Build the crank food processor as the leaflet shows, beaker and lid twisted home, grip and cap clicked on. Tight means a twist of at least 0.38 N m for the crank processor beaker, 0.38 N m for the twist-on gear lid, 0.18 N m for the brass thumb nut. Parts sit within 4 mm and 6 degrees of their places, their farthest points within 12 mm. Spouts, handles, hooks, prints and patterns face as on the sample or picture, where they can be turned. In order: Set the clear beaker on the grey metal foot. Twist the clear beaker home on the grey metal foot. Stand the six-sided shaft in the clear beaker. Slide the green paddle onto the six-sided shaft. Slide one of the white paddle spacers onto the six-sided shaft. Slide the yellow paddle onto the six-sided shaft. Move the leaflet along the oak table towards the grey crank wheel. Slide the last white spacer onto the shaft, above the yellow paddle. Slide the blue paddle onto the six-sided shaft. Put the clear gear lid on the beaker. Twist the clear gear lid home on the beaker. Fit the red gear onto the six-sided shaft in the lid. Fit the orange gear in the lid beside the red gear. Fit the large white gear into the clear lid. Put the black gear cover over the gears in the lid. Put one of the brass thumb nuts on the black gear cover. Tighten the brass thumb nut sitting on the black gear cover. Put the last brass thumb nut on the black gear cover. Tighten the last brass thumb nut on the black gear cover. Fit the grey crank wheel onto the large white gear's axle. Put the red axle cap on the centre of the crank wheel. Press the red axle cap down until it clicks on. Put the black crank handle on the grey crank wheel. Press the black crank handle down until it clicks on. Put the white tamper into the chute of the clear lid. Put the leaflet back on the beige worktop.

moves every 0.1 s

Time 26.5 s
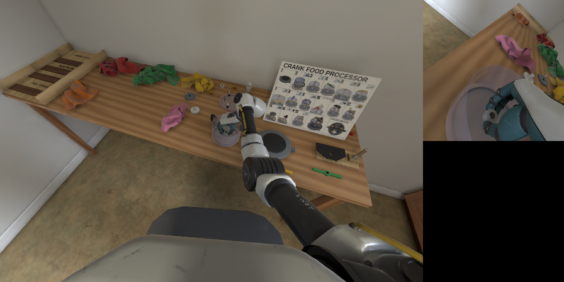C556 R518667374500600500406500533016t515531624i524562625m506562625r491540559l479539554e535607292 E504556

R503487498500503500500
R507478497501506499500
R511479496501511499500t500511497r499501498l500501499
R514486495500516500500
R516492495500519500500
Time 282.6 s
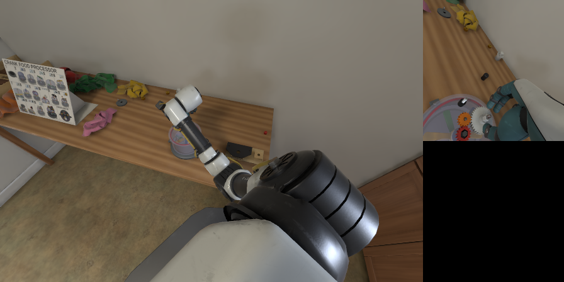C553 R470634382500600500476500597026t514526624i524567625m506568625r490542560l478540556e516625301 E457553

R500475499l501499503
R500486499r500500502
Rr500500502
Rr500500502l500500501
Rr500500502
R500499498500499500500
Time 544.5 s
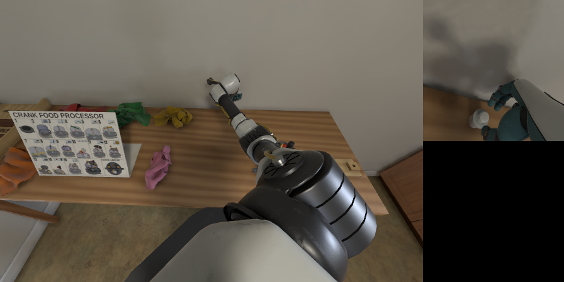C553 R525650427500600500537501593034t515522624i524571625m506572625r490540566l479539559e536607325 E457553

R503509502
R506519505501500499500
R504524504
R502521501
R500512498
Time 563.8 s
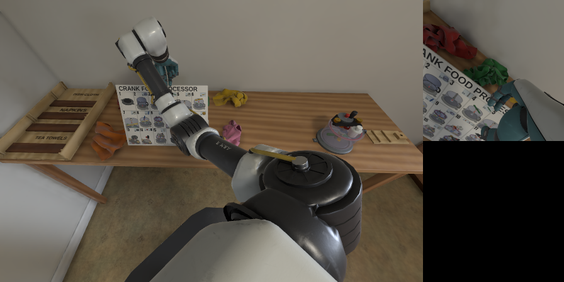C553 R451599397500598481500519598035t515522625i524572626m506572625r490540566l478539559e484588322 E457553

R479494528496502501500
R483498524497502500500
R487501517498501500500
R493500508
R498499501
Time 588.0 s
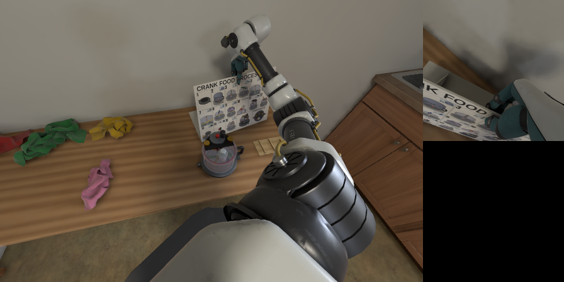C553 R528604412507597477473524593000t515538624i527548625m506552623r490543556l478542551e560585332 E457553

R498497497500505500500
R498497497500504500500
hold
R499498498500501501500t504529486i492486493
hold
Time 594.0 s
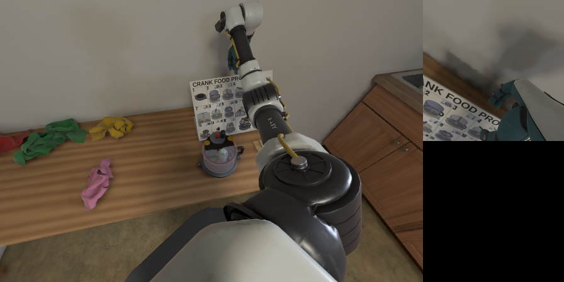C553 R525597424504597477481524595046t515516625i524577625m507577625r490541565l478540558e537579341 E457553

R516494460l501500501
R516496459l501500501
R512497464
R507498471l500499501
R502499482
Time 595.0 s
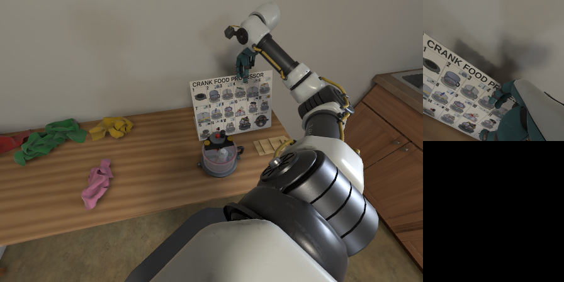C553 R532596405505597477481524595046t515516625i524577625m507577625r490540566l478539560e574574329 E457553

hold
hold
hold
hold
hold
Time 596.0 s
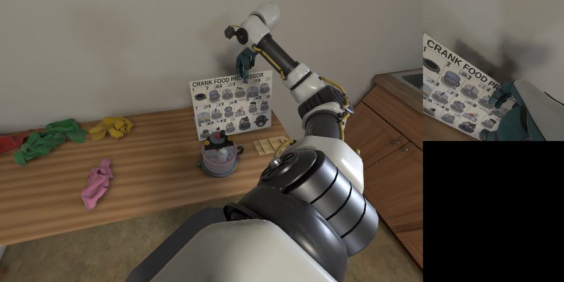C553 R532596405504597476481524595046t515516625i524577625m507577625r490540566l478539560e574574329 E457553

done
